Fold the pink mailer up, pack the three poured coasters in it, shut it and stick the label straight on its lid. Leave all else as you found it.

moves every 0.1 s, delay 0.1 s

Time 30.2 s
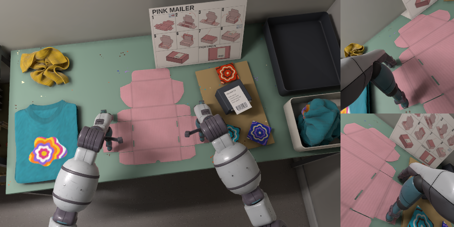C572 R532823341502599488491513599119t521486652i530630654m506630654e588785223 L429823332501599486508486401119t521514652i530370654m506370654e399778204

hold
hold
R501505495 L500503495
R501503490 L501503489
R501502486m500499501 L501503484
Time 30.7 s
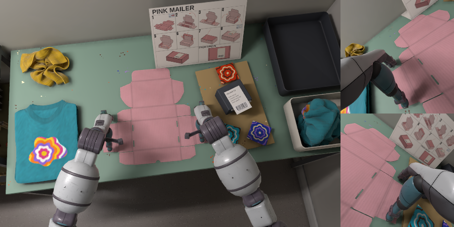C572 R532824340502599489491511599119t521486652i530630654m506633653e589786222 L429823331501599487508487401119t521514652i530370654m506367654e398779203

R501500484m500496502 L501503481m500503501
R501500482497499501500m500495502 L501503479498499499500m500504501
R501501480m500495501 L501503477m500505502
R501502479 L501503476
R501502479m500495501 L500503476498499500500m500506501
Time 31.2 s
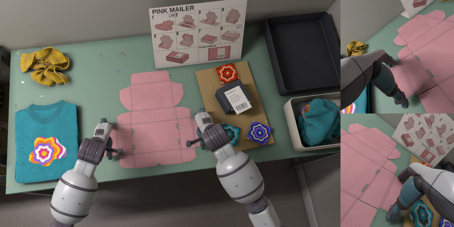C572 R532823331501599488490512599119t521486652i530630654m506632655e593789218 L430823321501599488509488401119t521514652i530370653m506367654e393783195

R501502479498499500500 L500503476e487504485
R501502479e512504490 L500503476m500506501
R501502479 L500503477
R501502479 L501503477498499499500
R500502479498499500500 L501503476
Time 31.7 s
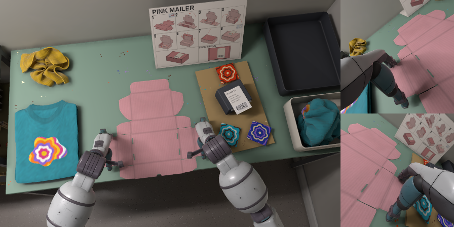C572 R532823321501599488489512599119t521486652i530630654m506630655e599793211 L430823309501599489510488401119t521514652i530370654m506370654e387786187

R500502479 L500503476
R501502479 L500503476497499500500
R501502479m501497500 L500503477
R501502479498499499500 L501503477
R500501479 L501503476498499499500
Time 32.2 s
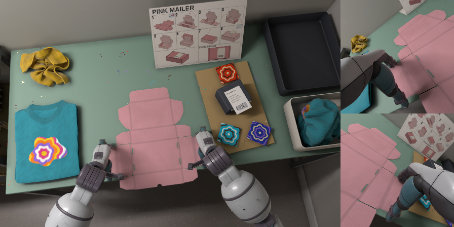C572 R533823310501599488488512599119t521486652i530630654m506630655e604796205 L430823298501599488511488401119t521514652i530370654m506370655e382788178

R500501479499499500500 L500503476m499503501
R501501481 L500503478
R501501488m500499500 L500503486497499500500
R500501495 L501503494
Rm499500500
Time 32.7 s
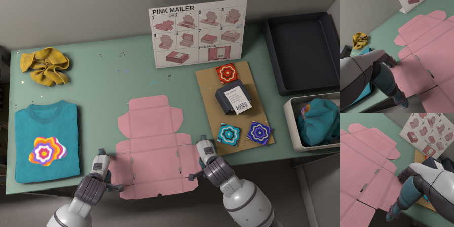C572 R533823302502599488487512598119t521486652i530630654m507628655e608798199 L431823289502599488513488401119t521514652i530370654m505370655e378790170

L500504499
R500500501m499501500 L500503499t500499501i500502501m501503500
R500496503 L499498502t500495501i500505501m501505500
R499492505499500500500m499502500 L498491507498500498500t500492501i500508501m500508500
R497487506m500501500 L495486511497502494500t500490501i500509500m500509500
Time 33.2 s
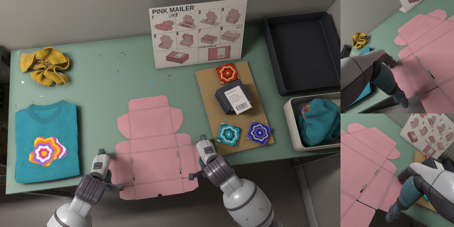C572 R533822302502599487487513598119t521486652i530630654m505629654e608798200 L430823289502599487513487402117t521511652i530375655m506374655e378789171

R493486505 L492484513497503490500t500489501i500509500m500510500
R484488500501500500500 L490487512497503487500i500509500m500511500
R474494494502500500500 L490491510496504485500i500510500m500511500
R469498490503500500500e487505502 L490493510496504484500t500498498i500511500m500510500
R467498490503500500500 L490491511497504484500t500494499i500504500m500505500
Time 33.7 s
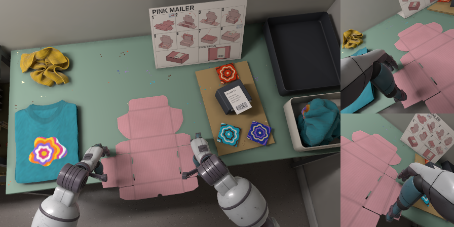C572 R525817302501599488487512598119t521486652i530630654m505630654e603797204 L427816295521596480503479402087t522498654i530391655m506391655e378787175

R468499490503500500500 L490492510497504485500t500491500i500504500m500504500
R467499489503500501500 L490493509497504485500t500499500i500502500m500501500
R467500488503500501500 L490494509496503485500t500491500i500509499m500505499
R467499489503500501500 L490494510496503485500t500498500i500501500m500501500
R467499489503500500500 L491494510496504485500t499500500i500499500
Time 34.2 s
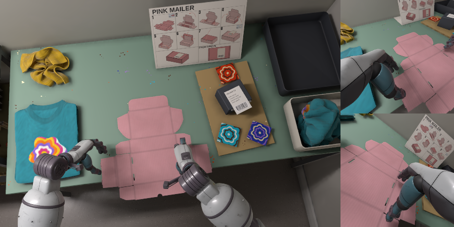C572 R508817297501600494487506599119t521486652i530630654m505630654e594801204 L423812299544585473490474404069t522488653i530400654m506398654e379785179

R467499489503500500500 L491495510496503485500t500499500
R467500489503500500500 L493497510496502485500i500499500
R467500489503499501500e481504502 L495500510495502486500t500498500i500499500
R468500489503499501500e482504502 L497505509493501487500
R468499489503500501500e480504501 L500507510491499487500
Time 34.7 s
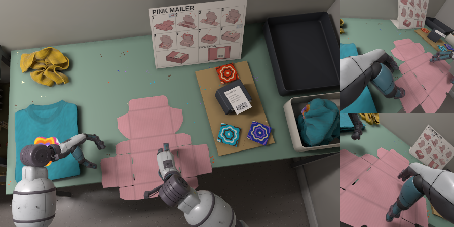C572 R491816292500600499487501599119t521486652i530630654m505630654e584804205 L420810304563568463478471407070t521487653i530397655m506397655e384783187

R468499489503500500500 L503512509490498488500
R470498490503500500500 L505514508490497489500
R476500492 L506517507489497490500
R482500494501500501500 L506516507490497491500
R490500497501500501500 L504510505494498495500
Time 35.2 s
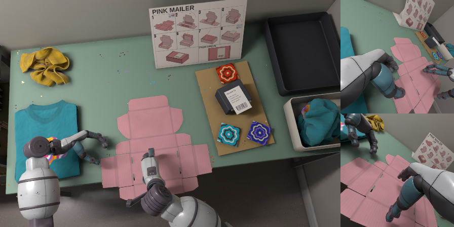C572 R476816287500600504487496599119t521486652i530630654m505630654e573806205 L423815308577546456474459413070t521487653i530397654m506397655e392781197

R497500499
hold
hold
hold
hold
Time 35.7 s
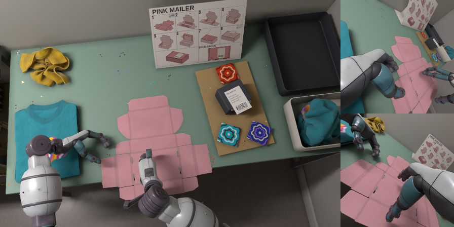C572 R475816286499600504487495599119t521486652i530630654m505630654e571806205 L424817309579542455474457414070t521487653i530397654m506397655e394780200

hold
R500511499
R499521498
R499524497503500500500
R500517497507500501500e511507488
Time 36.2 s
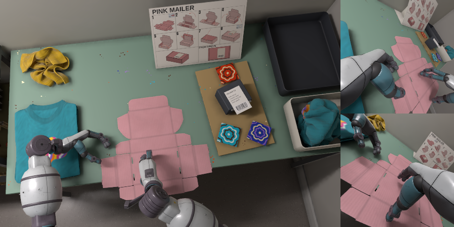C572 R474821286499600505487495599119t521486652i530630654m505630654e572807203 L424817309579542455474457414070t521487653i530397654m506397655e394780199

R501510495513500502500e517508485
R501503494518500503500e519509480
R501501492520500503500e519510476
R501500492521500503500e518510476
R501502493520500503500
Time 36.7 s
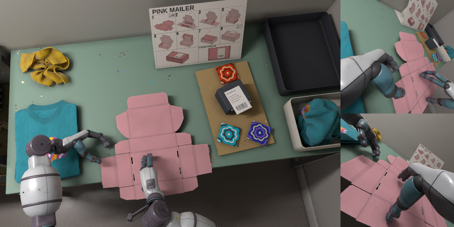C572 R475824285496595531488469594119t521486652i530630654m505630654e579811195 L424817309579542455474457414070t521487653i530397655m506397655e394780200

R501502494519500503500
R500502496512500501500
hold
R500501500501500500500
R500501500 L500501500
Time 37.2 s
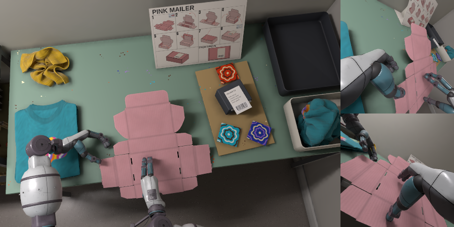C572 R475824283494587550488450586119t521486652i530630654m505630654e584815186 L424817309579542455474457414070t521487653i530397654m506397655e394780199

hold
hold
Rt501501500
hold
hold
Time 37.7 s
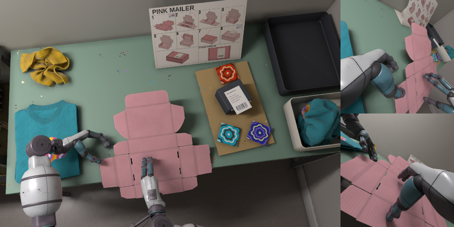C572 R475824283494586550488450586119t521486652i530630654m505630654e585815186 L424817309579542455474457414070t521487653i530397655m506397655e394780199

hold
hold
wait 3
L511502501498497494500
Rt501502500 L522503502496494489500
L531505502495493486500
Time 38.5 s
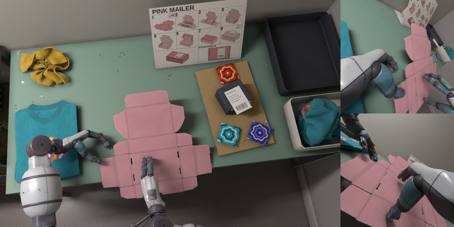C572 R475824283494586550488450586119t521486651i530630654m505630654e585815186 L425816309580540456474457414070t521487653i530397654m506397655e395781199

Rt501503500 L533503503496493486500e516518493
L534504503497494488500e516517493
R500500501500500500500t500503501 L534503503497495490500e516516494
R500500503494500499500t500504501 L532502503498496492500
R500499505487500498500t500503501 L529502503498497494500
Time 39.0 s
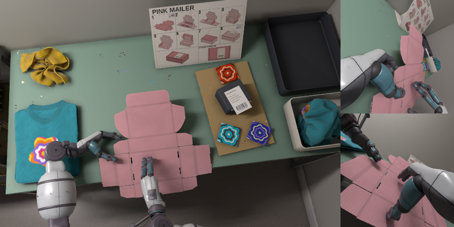C572 R475824283494587550488450586119t522488651i530630654m505630654e584815186 L442817311591518463474457414070t521487653i530397654m506397655e403790196

R499499506483500498500e488492521 L517500503499498496500
R499500506481500498500e486491523 L507501501
R499500505481500498500t499497500e484491522
R498499505482500497500t499496500e482491521
R499502506481500497500t499496500e481490521 L500499497
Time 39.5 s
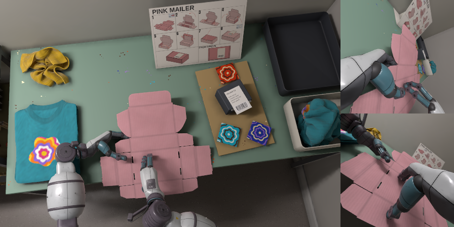C572 R475825285497597524487476596119t522490652i530630654m505630654e578811195 L450818312593512466474457414071t521487653i529396654m506397655e407794195

R499504507480500497500e480490520 L501499495i501503500
R499507507480500497500m501500501e481488521 L501499494
R499509506481500498500e486486523 L502498495501501500500i502508501
R500508504486500499500e493489517 L503491495506503504500i502509501
Rm502500502 L504483496512504507500
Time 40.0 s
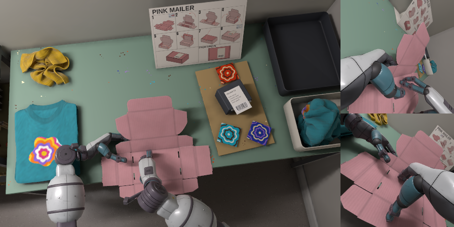C572 R474824287501600495487506599119t521486652i530630654m505630654e570805206 L450818309593513466474456414073t521487653i528392654m506396655e407795192

L504476496516505509500i503509500
L504478495515506509500
L504481493514505508500i502508500
L504487489512503506500
Rm502500501 L504493485509501504500i501505499
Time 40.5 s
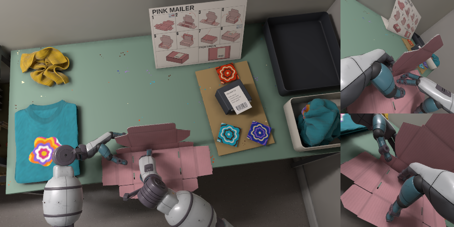C572 R474824287501600491488509599119t521486652i530630654m505631654e570804208 L452809307586535464473473408070t521487653i530398655m506396655e402795189

L503496484506500502500
L501499490503500500500i501503499
L500500496i500503500
Lm500503500
Li500504500
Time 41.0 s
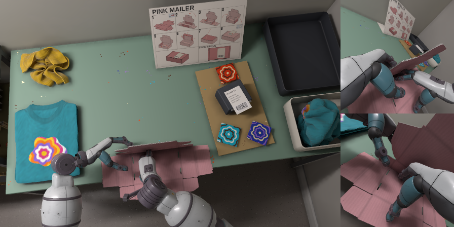C572 R474824287501600492488508599119t521486652i530630654m506630655e570804208 L453808301585543468474480405071t521487653i531398654m506394655e400799182

L501501500500501499500m500504500
Li500504500m501504499
Rm501502501
L501501501m501505499
L500502509498501499500
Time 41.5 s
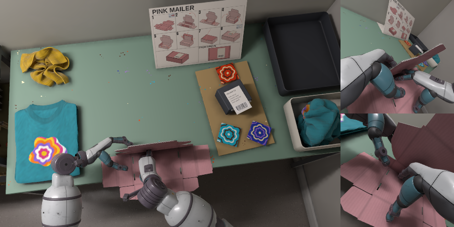C572 R474824287501600492488508599119t521486652i530630654m506629655e570804208 L453808301585542468474481405071t521487653i530398654m506395654e400799182

Rm501503500 L499504519496501499500
L497508525496501499500i500501500
R500509501 L496514525497501499500m500500501
L497518522498501500500i500499501m500498501
L498518518
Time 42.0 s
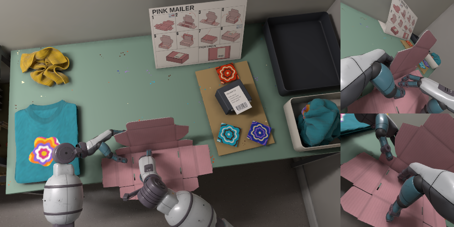C572 R474824287501600491488509599119t521486652i530630654m506629654e570804208 L452811310585539465472477407068t521487653i530399654m506399654e403794191

L498513511i500499500m500498500
R500507500 Li499500500
R500501500m501504500 L500502502i499500500
R501494499 L500501501
R505489495499499500500
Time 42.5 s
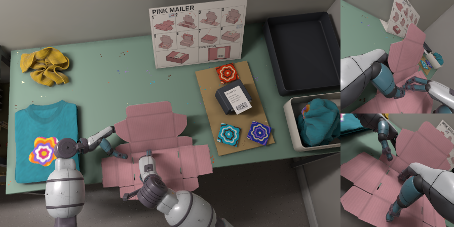C572 R474823286502599490487510599119t521486652i530630654m507632655e570804208 L451815314585539464472476407070t521487653i530397655m506397655e406791196

R510487488502500500500m499499500
R517493480504500500500m499498500 Li500499500
R520498476505500501500m499498500
R521503474507500501500
R519506476510500502500m500499500e534509474
